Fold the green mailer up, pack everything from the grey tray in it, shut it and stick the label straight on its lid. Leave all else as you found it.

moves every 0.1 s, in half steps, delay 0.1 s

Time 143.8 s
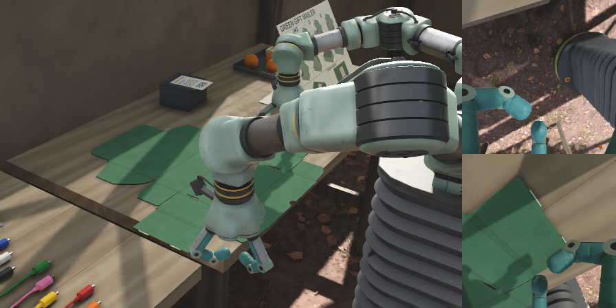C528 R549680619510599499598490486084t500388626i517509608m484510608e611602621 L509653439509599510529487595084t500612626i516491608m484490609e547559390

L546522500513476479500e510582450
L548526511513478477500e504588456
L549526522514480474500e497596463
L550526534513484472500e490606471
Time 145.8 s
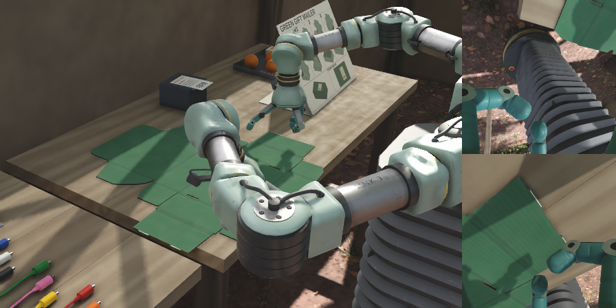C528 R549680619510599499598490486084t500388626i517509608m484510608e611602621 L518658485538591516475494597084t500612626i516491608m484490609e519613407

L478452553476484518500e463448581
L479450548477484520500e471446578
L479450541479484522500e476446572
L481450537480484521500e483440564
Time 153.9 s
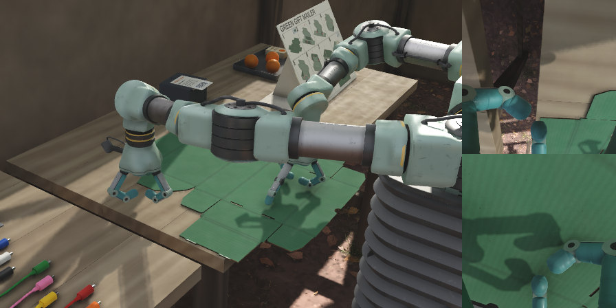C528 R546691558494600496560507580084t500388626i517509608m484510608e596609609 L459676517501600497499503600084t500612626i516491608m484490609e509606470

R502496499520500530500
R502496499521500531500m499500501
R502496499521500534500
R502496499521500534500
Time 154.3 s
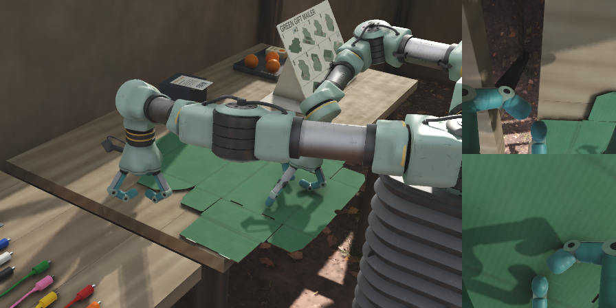C528 R546691559480598506559507580084t500388626i517509608m484510607e596608609 L459676517500600496500504600084t500612626i516491608m484490609e509606470

R502496499521500534500
R502496499521500531500
R502498499516502523500
R500498500
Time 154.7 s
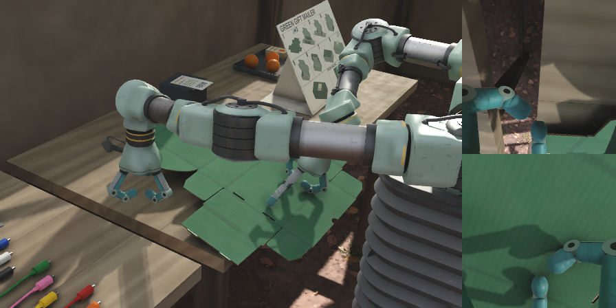C528 R545690559462591517557509582084t500388626i517509608m484510607e594607607 L459676517500600496500504600084t500612626i516491608m484490609e509606470

hold
R499500503499500503500
hold
hold
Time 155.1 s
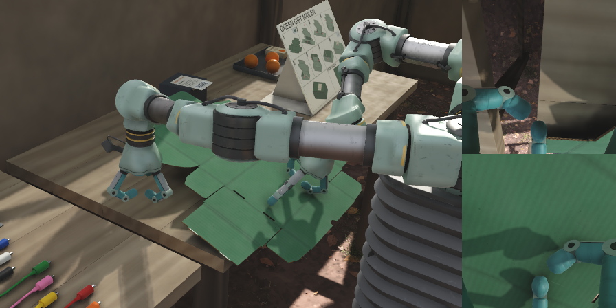C528 R545689559458588520557509582084t500388626i517509608m484511607e593607606 L459676517500600496500504600084t500612626i516491608m484490609e509606470

R500502500 L510510525513508498500
L514524549525516498500
L519532564535520498500
L519532564539518498500
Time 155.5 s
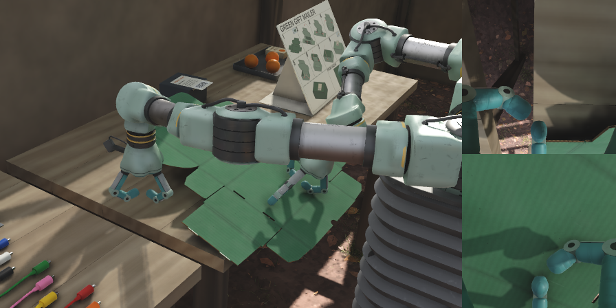C528 R545689559457588520557509582084t500388626i517509608m484510607e593607606 L460678521501600502504498600084t500612626i516491608m484490609e509608470

L519528560541516496500
L520526554540516495500
L521520556542514494500
L522518558542514494500
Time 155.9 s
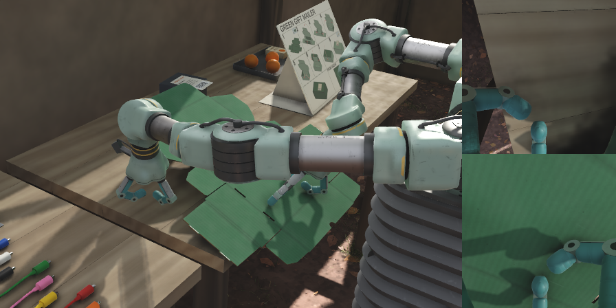C528 R545690559457588520557509582084t500388626i517509608m484510607e593607606 L462684532504597525514474596084t500612626i516491608m484490609e509616468

L525512563540514492500
L528508563540514492500
L529500557539516490500
L526496545538516491500
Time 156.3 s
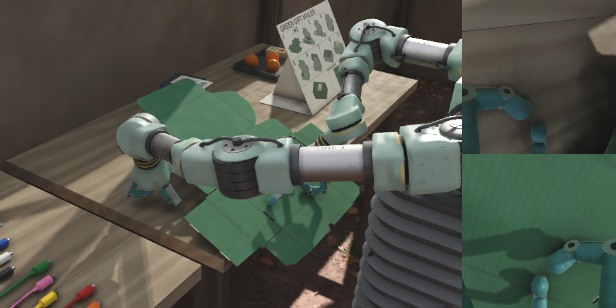C528 R545690559457588520557509582084t500388626i517509608m484510608e593607606 L466686544512587547520451585084t500612626i516491608m484490609e511623469

L517494529527510494500
hold
hold
hold
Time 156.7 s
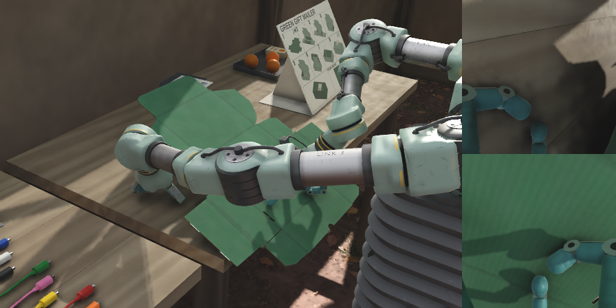C528 R545690559457588520557509582084t500388626i517509608m484510608e593607606 L469686551519577561523436574084t500612626i516491608m484490609e513628471

hold
hold
L506496498
L508496497
Lt500499500
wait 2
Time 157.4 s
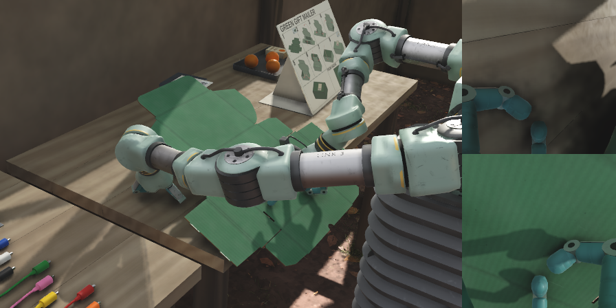C528 R545690559457588520557509582084t500388626i517509608m484510608e593607606 L469686551519577561523436573084t500612626i516491608m484490609e512628470

R501502502492500488500 Lt500501500
R501504502483500475500 L503496498500502500500t500501500
R501504502478500467500
R501504502475500464500t500501500
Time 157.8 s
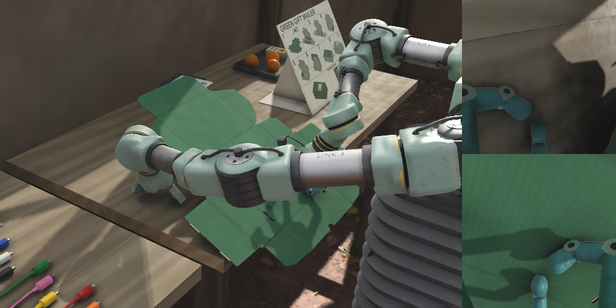C528 R545690559463591517558509581084t500388626i517509608m484510608e594607607 L469686550519577561523436573084t500612626i516491608m484490609e513628471

R501506502474500462500t500503501
R503506501474502462500 Lt500499500
R508506494481508465500t500503501 Lt500499500
R517506489489516469500t500501500 Lt500499500
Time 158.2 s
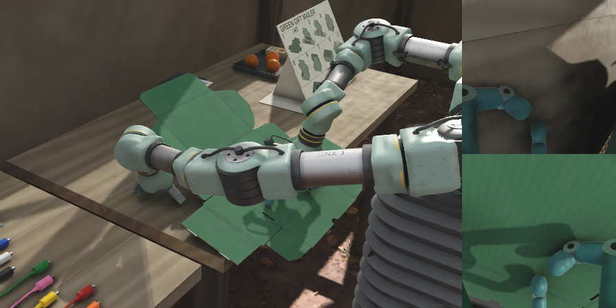C528 R546691559484599503560507580083t500390626i516509606m483510608e596607609 L469686550520577561524436573084t500611627i516491608m484490609e513628471

R525504483499526474500t500498499
R531504479506534477500t500497499 Lt500501499
R534502475511538478500 Lt500502498
R532502469513542477500t500498500 Lt500503498
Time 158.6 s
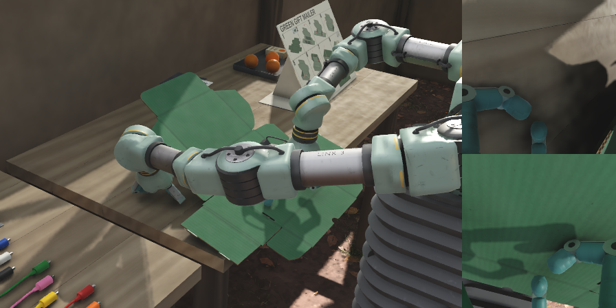C528 R549690556498600499570502571084t500389626i517510608m483510608e594607607 L469686550520577561523436573083t500610627i516491608m484490609e513628472

R530502465513544477500 L506498498498502501500t500504498
R526504463513544477500t500501502 L507498496498504501500t500504498
R523502463513544479500t500505504 L508498494
R522504461511546478500t500508506 L507500493499506503500t500499500
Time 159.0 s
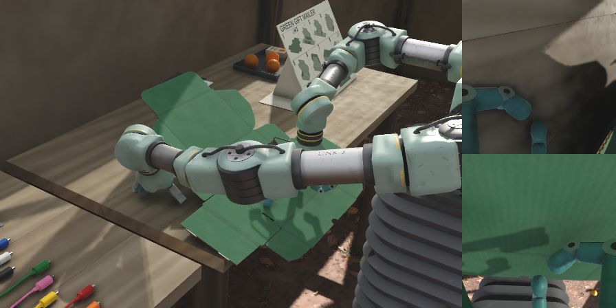C528 R554688551506600502585494552087t500384624i517510608m483510608e590607603 L470686550521577560524436573085t500614625i516491608m484490609e513627472

R518504459513546477500t500508506 L507500493499506503500t500498501
R517506462512544475500t500509507 L507500493501506502500t500497501
R516508474510532476500t500510507 Lt500497501
Rt500510507 L505496497500502500500t500497501
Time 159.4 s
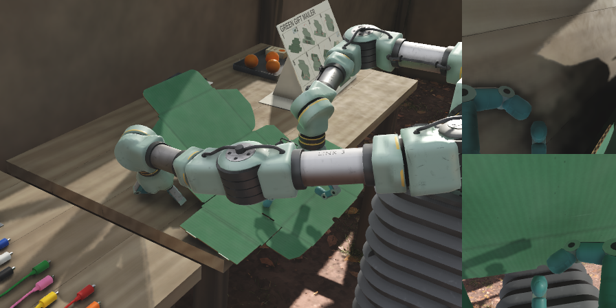C528 R556686543512599502595488529085t500387625i517510608m483510608e587609599 L471687549522578559527437573084t500612627i516491608m484490609e513627472

R512514499t500511508
Rt500512508 Lt500501499
Lt500504498
Rt500512509 L504494499502502503500t500505497
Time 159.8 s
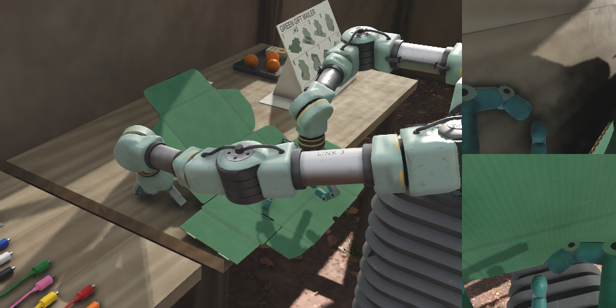C528 R556686541513599502597487522084t500388626i517510608m483510608e585609597 L471687549523578558527437573082t500609628i516491608m484490609e513627472

Rt500512509 L506488494502512511500t500505497
L507482488501522519500t500505497
L514480481502532525500t500503498
Rt500511510 L521482478504536527500t500500499
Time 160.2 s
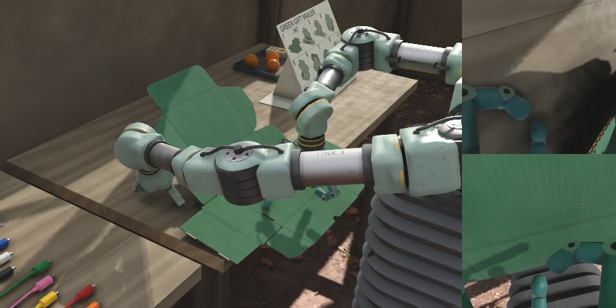C528 R556686541513599502597487522084t500389626i517510608m483510608e585609597 L471685548522579557537439570086t500615625i516491608m484490609e512627470

L530488480505538525500t500499500
L535492484503538522500t500498501
L537494487499536520500t500497501
Rt500512509 L541494489492534517500
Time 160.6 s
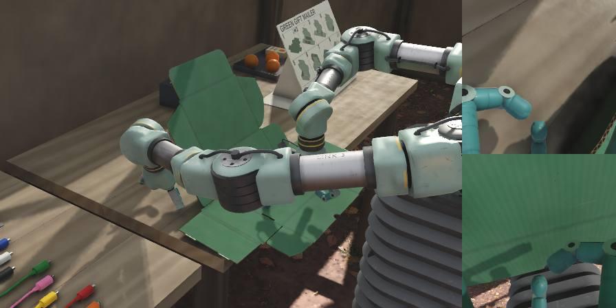C528 R556686542514599502597486522084t500388627i517510608m483510608e585609597 L475684544523581553559445558084t500612626i516491608m484490609e510626463

Rt500511507 L544492490482528512500t500497500
Rt500509506 L547488490470522509500t500499500
Rt500508504 L548482489462516509500t500502499
R511512505504502488500t500507504 L551476490460510512500t500505498
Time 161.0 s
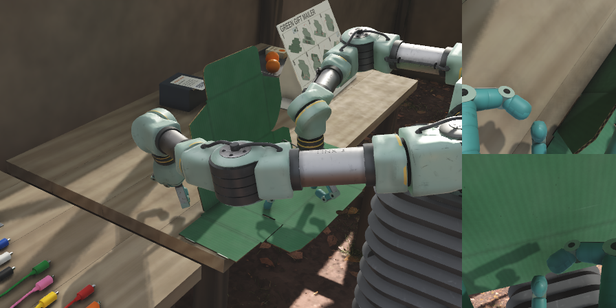C528 R556686542515599503596485522083t500389627i517510608m483510608e585609597 L482683542525589539571456554082t500608628i516491608m484490609e510622462

Rt500506505 L553470489459506518500t500505497e497456524
Rt500504504 L554468490460502520500t500505497
Rt500502504 L555464492464500525500
L553464493469498529500t500502498
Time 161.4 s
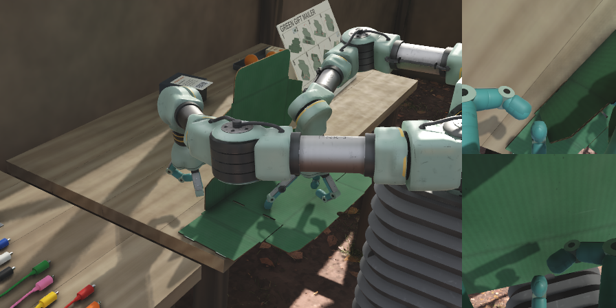C528 R557686542515599502596485522083t500389626i517510608m483510608e585609597 L490679539517597516576477560085t500614625i516491608m484490609e509614465

Rt500503504 L538474496479498522500t500498501
L518488498491498511500
L488508501508502494500t500497501
Rt500506504 L466522504523504484500t500497501
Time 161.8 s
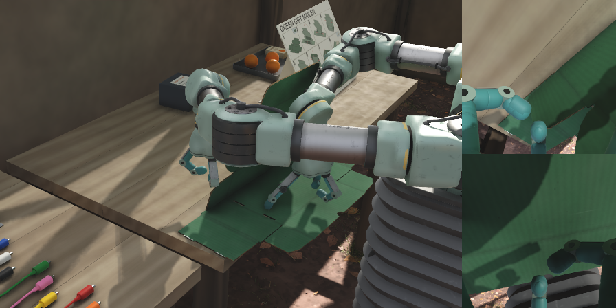C528 R557686542515599502596484522085t500387626i517510608m483510608e585609597 L496675539506600505577492564084t500612626i516491608m484490609e509607468

L453532505531504479500t500496501
L448534506535502476500t500498501
Rt500507504 L451530509537500480500t500502499
L453524510538498481500
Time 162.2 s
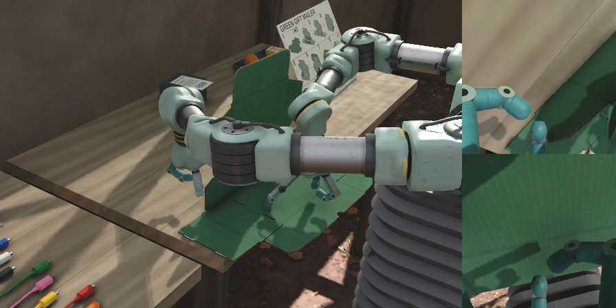C528 R557686542515599502596485522084t500389626i517510608m483510608e585609597 L488680540519596522575471559082t500608627i516491608m484490608e509614465

Rt500505503 L457518512540494488500t500504498
Rt500504503 L459514511540490492500t500504498
Rt500503503 L461508510533482492500t500504498
Rt500502503 L462504509523476492500t500503498
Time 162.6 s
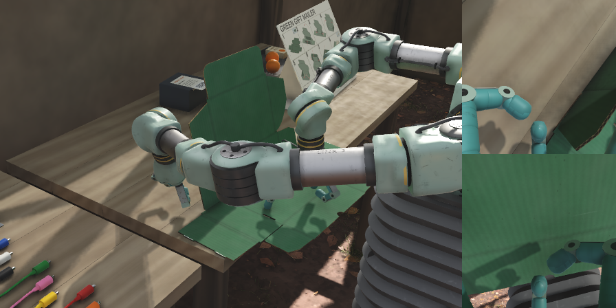C528 R557686542515599502596485522083t500390626i517510608m483510608e585609597 L481683543525586544570452553085t500613625i516491608m484490608e510622463

Rt500501503 L466498511511470488500t500500499
L470498513503466483500t500497502
L472500516498464479500t500496502
Rt500504504 L474502515495464479500t500497501
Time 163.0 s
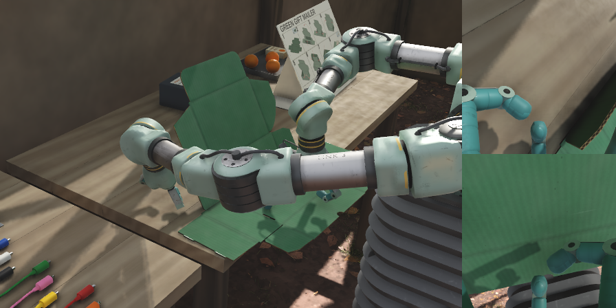C528 R557686542515599503596484522085t500387626i517510608m483510608e585609597 L474684545523581554555443561084t500612626i516491608m484490608e511626463

Rt500506505 L472500495487468485500t500496502
Rt500506504 L470496467476472492500
L467496445467476498500t500500501
R506506501t500505503 L469500436463480503500t500503499
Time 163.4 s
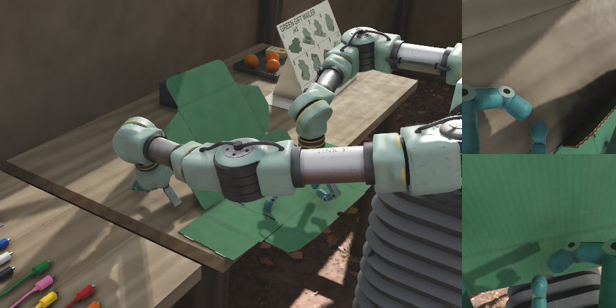C528 R557686542515599502596485522084t500388626i517510608m483510608e585609597 L469684543520584551537446575082t500608628i516491608m484490608e511624469

R507482503t500506504 L469506436462486509500
R509456506t500506504 L473510439463490513500
R512436518503496491500t500506504 L483506456473494511500t500501499
R518430534502490496500t500499500
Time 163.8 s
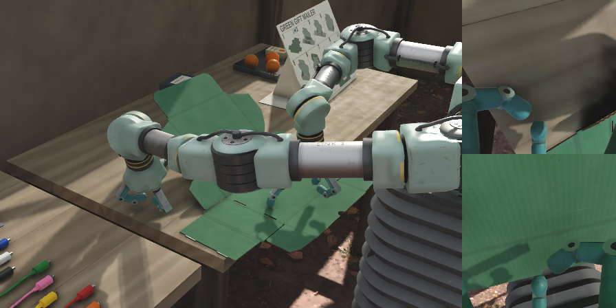C528 R557682542519598503596481521081t500394630i517510608m483510608e585607597 L462686532512594533532465588084t500611627i516491608m484490608e510620468

R530450566498478501500t500495497
R541476596498470504500t500495496
R547496616496464505500t500497497
R546504621497462507500
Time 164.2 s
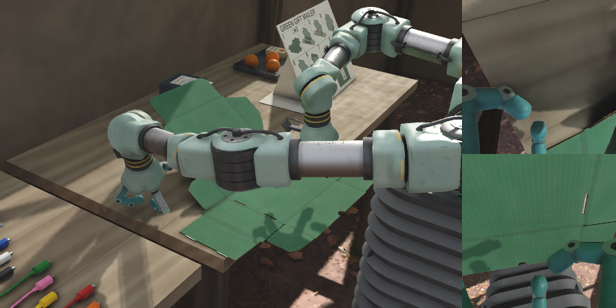C528 R562675555517598505592482534083t500390627i517510608m483510608e591599604 L462686530510595530532469589084t500612626i516491608m484490608e510618468

R543504621497460507500
R542504619497460507500t500499500
R541502617496460508500
R538504617496462508500
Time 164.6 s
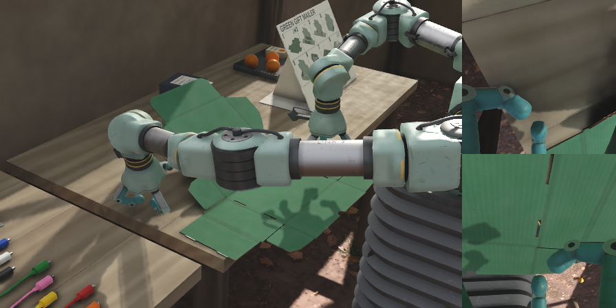C528 R569676576512599506582487555084t500388626i517509608m483510608e607595618 L462686530510595529532469589084t500612626i516491608m484490608e510618468

R535504616496462508500
R531506614497460507500
R521508602496458505500
R508512586494456506500
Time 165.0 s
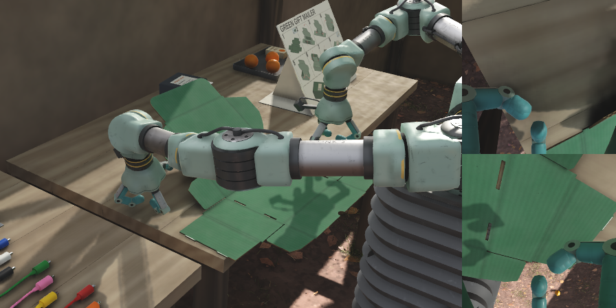C528 R574677596506600505567492573084t500388626i517510608m483510608e626593627 L462686530510595529532469589084t500612626i516491608m484490608e510618468

R493518572494456506500
R485520563492456506500
R479522555493456504500
R476522547493458504500
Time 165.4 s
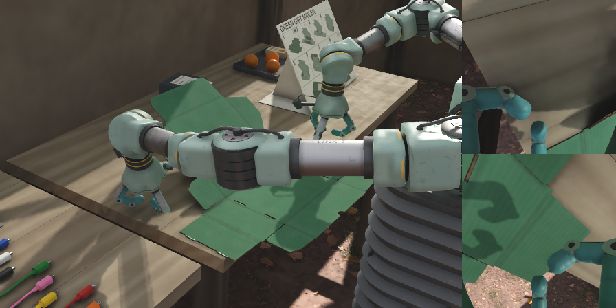C528 R573681609502600501546498589084t500388626i517510608m483510608e634595630 L462686530510595529532469589084t500612626i516491608m484490608e510618468

R484514530495470503500
R493506514497484502500
hold
hold
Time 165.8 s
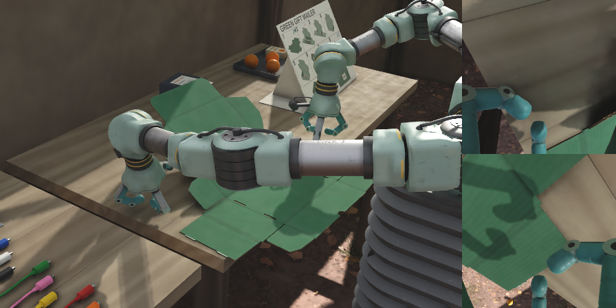C528 R570683614500600498531501595084t500388626i517510608m483510608e634597630 L462686530510595529532469589084t500612626i516491608m484490608e510618468

hold
hold
hold
R499498496
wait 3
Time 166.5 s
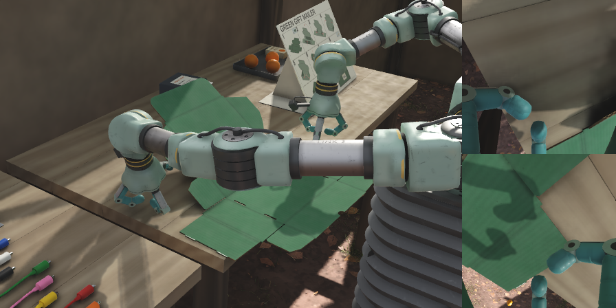C528 R570683614500600498531501595084t500388626i517510608m483510608e634597630 L462686530510595529532469589084t500612626i516491608m484490608e510618468

hold
R525506488500506500500
R546518479500512500500
R545532481500512500500
R527540489 L507496503502502499500
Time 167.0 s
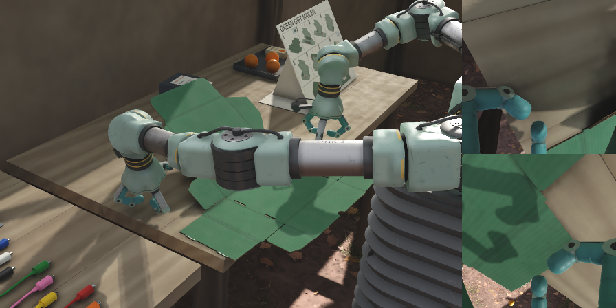C528 R573685613500600499533501594084t500388626i517510608m483510608e636598631 L462686530510595529532469589084t500612626i516491608m484490608e510618468

R509544499 L518492524511506495500
R503540501 L532490551520512491500
R501526502 L543486567528514488500
Rt500502502 L546484575534516489500
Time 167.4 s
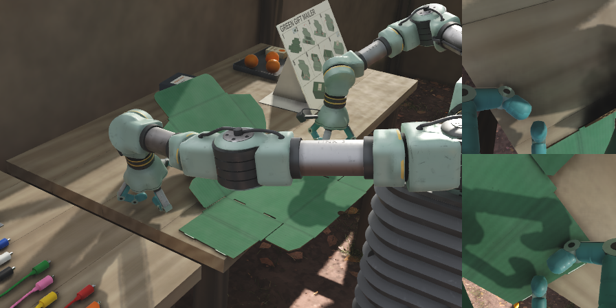C528 R576691612499600498536502593085t500387625i517510608m483510608e638602631 L464686534514593534534463587084t500612626i516491608m484490608e510619469

Rt500504503 L543490570534520494500
Rt500506504 L538498559533524499500
Rt500507504 L534500535529528507500
R503512501t500507505 L532498515521532513500t500499500
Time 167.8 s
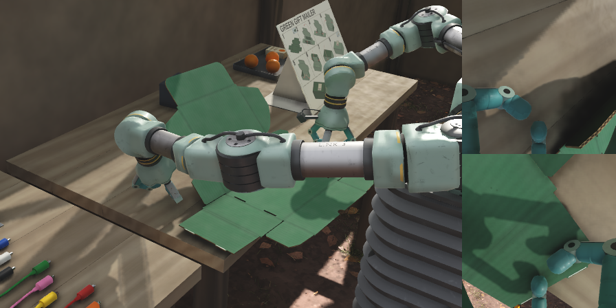C528 R576692612498600495536505593085t500387625i517510608m483510608e639603631 L471684547523584549541446573084t500612626i516491608m484490608e512623474

Rt500507505 L531494496514534517500
L534494486509536520500
Rt500506505 L535496484503536519500t500501499
L539496486497534517500t500502499
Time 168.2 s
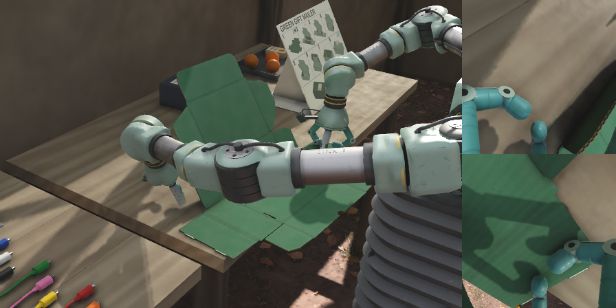C528 R576692611498600495536506593084t500389626i517510608m483510608e639603631 L477684548526581553560444557083t500610627i516491608m484490608e511625468

L542492486485530513500t500504498
L543488485471522510500
L545482484462516511500
L546478486460510515500t500499501
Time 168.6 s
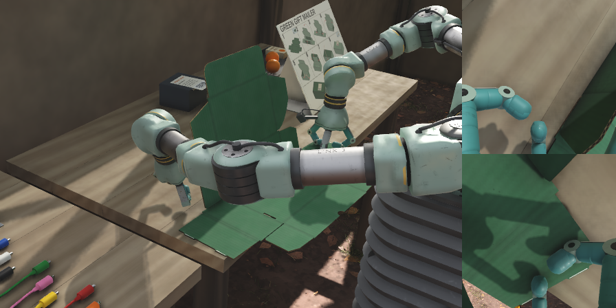C528 R576692611498600495536506593084t500389626i517510608m483510608e639603631 L483683546527587542574453549085t500614625i516491608m484490608e510622466

L549472486461506517500t500496502
L551468487461502521500t500496502
L554464487465500526500t500496502
L556464486467496530500
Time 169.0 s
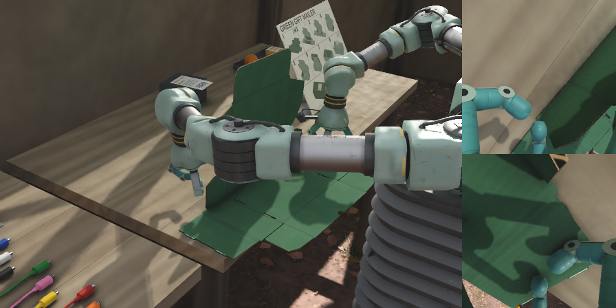C528 R575692611498600495535506593084t500389626i517510608m483510608e639603631 L491679543520596519579473555083t500610627i516491608m484490608e509613468

L561470480472490531500t500500499e499462503
L564480473476482528500t500504498
L567490464479476526500t500506496
L569500458480470523500
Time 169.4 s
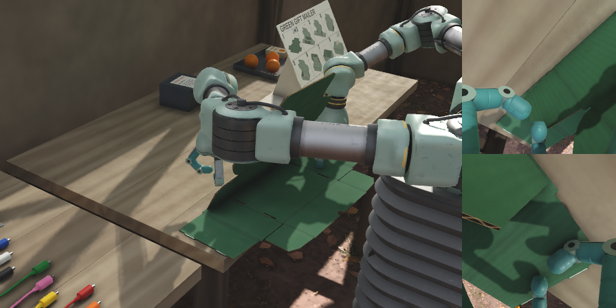C528 R575692611498600495535506593084t500389626i517509608m483510608e638603631 L500674539502600502578497562082t500609628i516491608m484490608e509606469

L563518457481468518500t500505497
L555530463481468515500t500503498
L535530474487476509500t500501499
L523524484t500496503
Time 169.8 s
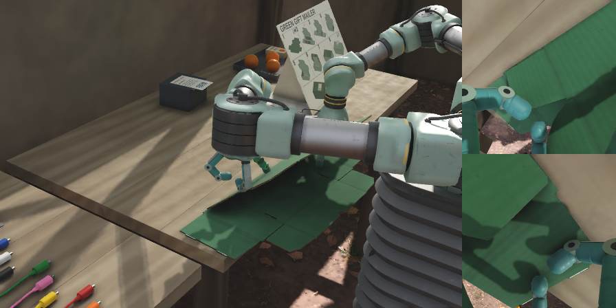C528 R576692611498600495535506593084t500389626i517509608m484510608e638603631 L510675532491599491563513576088t500617622i516491608m484490608e509604469

hold
R504512502 Lt500496503
Lt500495503
L504518495487508506500t500495504
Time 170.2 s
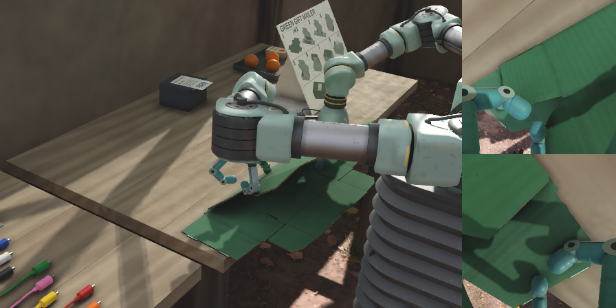C528 R576692611498600495535506593083t500389626i517509608m484510608e638603631 L512676531493599492558511581086t500615624i516491608m484489608e508605467

L489508505492518503500t500494504
L470498516497530499500
L451486528504536495500t500498502
L438482533509536489500t500498502
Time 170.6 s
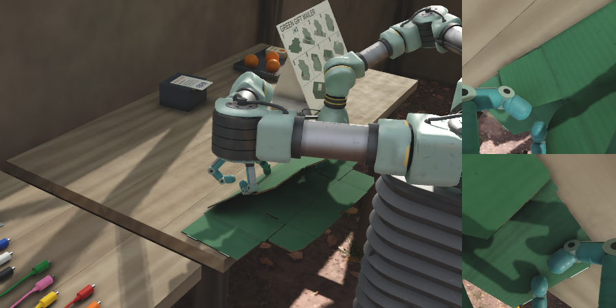C528 R576692611498600495535506593083t500389626i517509608m484510608e638603631 L511676533494600493563509577084t500612626i516491608m484490608e508605467

L426488533514532485500
L420498528517528482500
L427504518513520487500
L440504512507512493500t500499500
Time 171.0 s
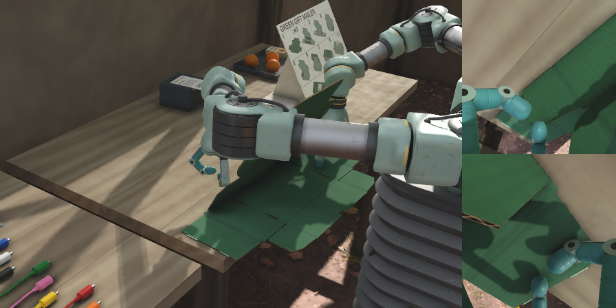C528 R576692611498600495535506593083t500389626i517509608m484510608e638603631 L499674538502600501577498563083t500611627i516491608m484490608e509605469

L451504506503506498500t500500499
L456504503
L459506496499502503500t500501499
L459508494t500502499
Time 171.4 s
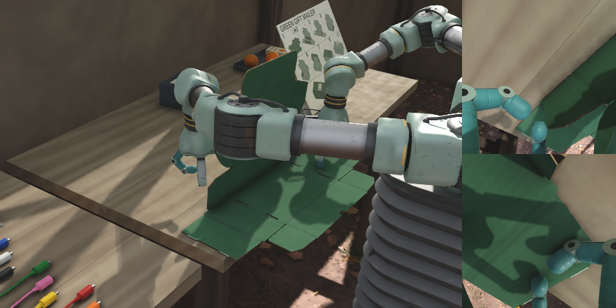C528 R576692611498600495535506593083t500389626i517509608m484510608e639603631 L489676540506600504580493559083t500610627i516491608m484490608e509606472

L459510489
R502508503 L458510485498500504500t500501500
R494484506509500496500 L453510466491494508500
R484458508509496496500 L447506447483486514500
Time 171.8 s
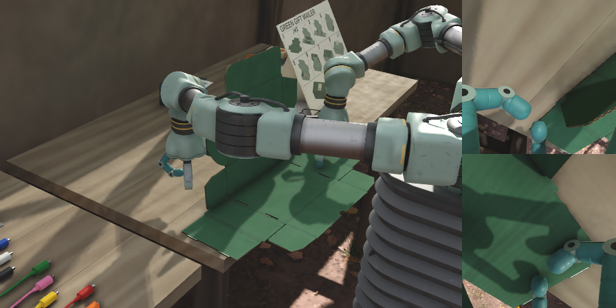C528 R576692611498600495535506593083t500389626i517509608m484510608e639603631 L482677538505600503581494558084t500612626i516491608m484490608e510607474

R473432511508494497500t500498500 L452498436477480516500
R469418504508494497500t500494496 L462490436475476517500
R465424487516498499500t500495496 L474484440475472517500
R460436466527504496500t500499499 L481480447477474516500
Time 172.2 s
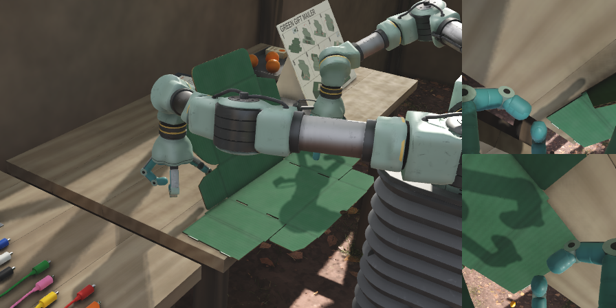C528 R572683613500600498533502594084t500389627i517509608m483510608e636597631 L473678529497600491575508566084t500612626i516491608m484490608e510605474

R457454447537510497500t500501500 L491486465483480511500
R456466435541514496500 L496492483
R456474428544516497500
R458478424544518497500 L501498497498500501500
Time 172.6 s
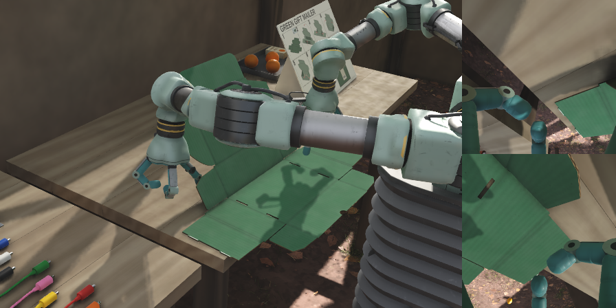C528 R565674607501599517536484592084t500388626i517509608m483510608e623589625 L470676522492598480565520574084t500612626i516491608m484490608e510602474

R457478423544516497500
R460480423542516498500
R473486446530510499500
hold
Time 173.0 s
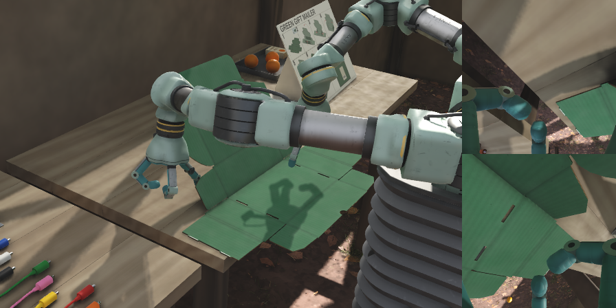C528 R557671594506591541545460580084t500389626i517509608m483510608e601583610 L470676522492597479564521573084t500612626i516491608m484490608e510602474

R500496493504502499500 L504496499
hold
hold
hold
